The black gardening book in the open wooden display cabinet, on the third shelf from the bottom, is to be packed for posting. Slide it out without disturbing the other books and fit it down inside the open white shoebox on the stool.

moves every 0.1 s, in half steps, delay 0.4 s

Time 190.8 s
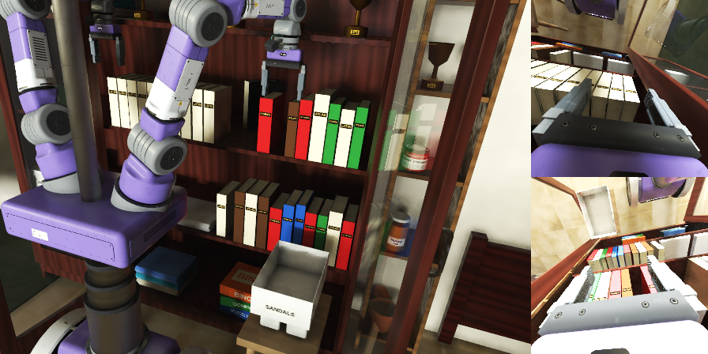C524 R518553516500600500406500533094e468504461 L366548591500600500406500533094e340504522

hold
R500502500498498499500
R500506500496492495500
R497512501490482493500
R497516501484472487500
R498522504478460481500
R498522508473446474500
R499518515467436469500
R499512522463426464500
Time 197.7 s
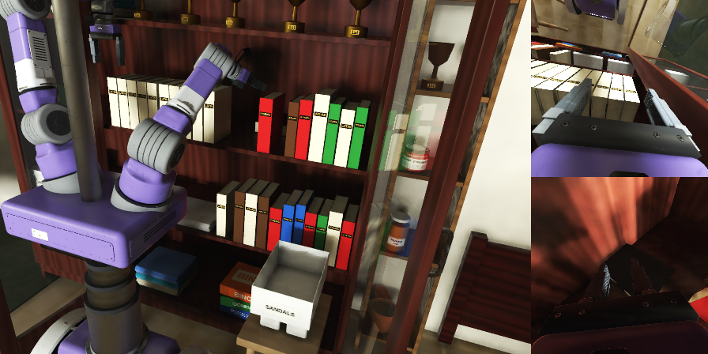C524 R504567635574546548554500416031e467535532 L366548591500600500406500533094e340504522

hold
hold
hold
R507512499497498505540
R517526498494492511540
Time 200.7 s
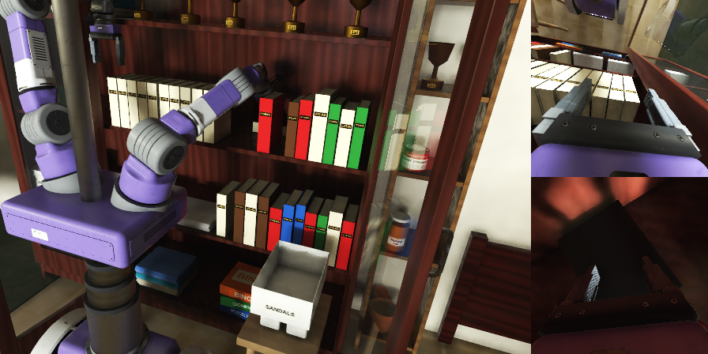C524 R520597631539581544575500434076e484551532 L366548590500600500406500533094e340504522

R459514496
R466514495495502504500
R479514498
hold
hold
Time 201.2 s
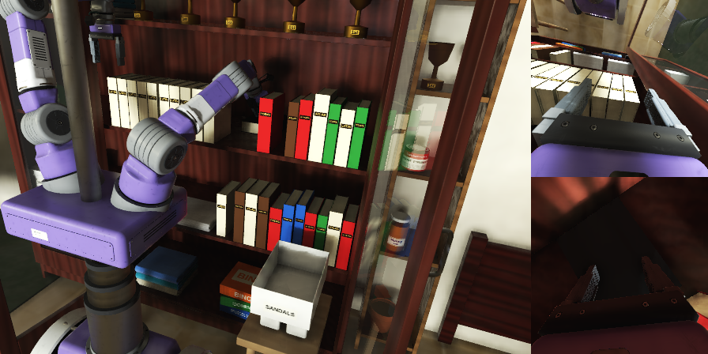C524 R509597630538583541573500432076e481547532 L366548591500600500406500533094e340504522

R488514489e513498489
R482514474498498504500
R481514460495498504500
R481514451494500506500
R481514442
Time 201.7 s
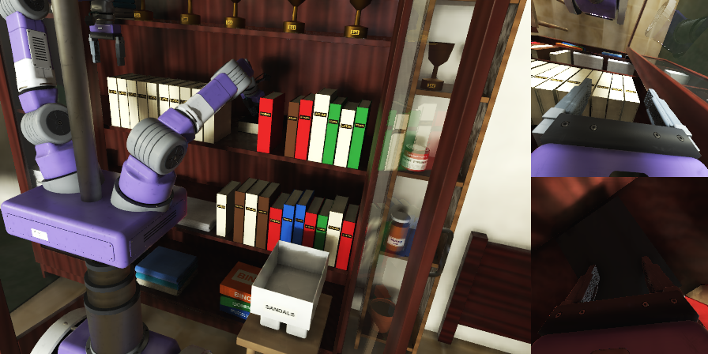C524 R506597629538584540572500431076e480546532 L366548591500600500406500533094e340504522

R480514439495502504500
R481514438494502506500
R481514438494502506500
R480514439494502506500
R479514438
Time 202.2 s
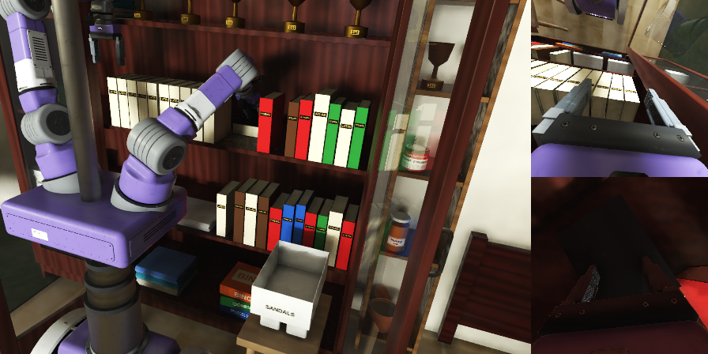C524 R501597618536585539573500432076e485538523 L366548591500600500406500533094e340504522

R480514437495502504500
R481514438
R481514438
R481514438e502476458
R481514438
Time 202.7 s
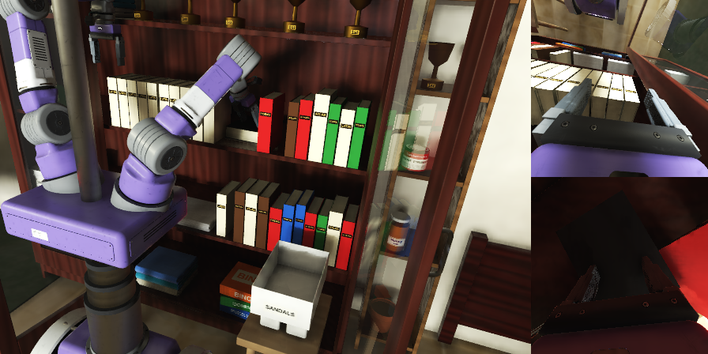C524 R496597603534587537573500432076e487528511 L366548591500600500406500533094e340504522

R481512438
R481512438
R481512438
R481510442
R484510446
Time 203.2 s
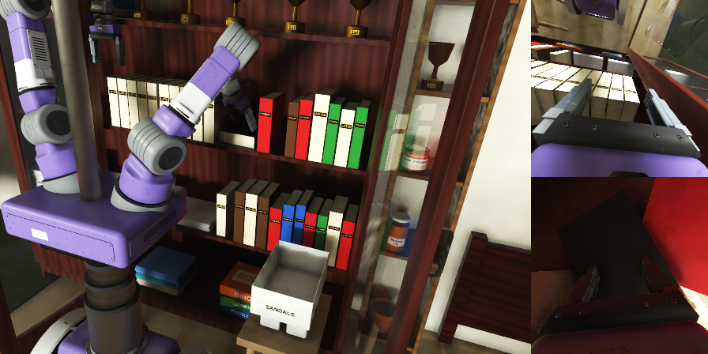C524 R491597588534587537573500432076e486520500 L366548591500600500406500533094e340504522

R488510455
R491510466
R495510479
hold
hold
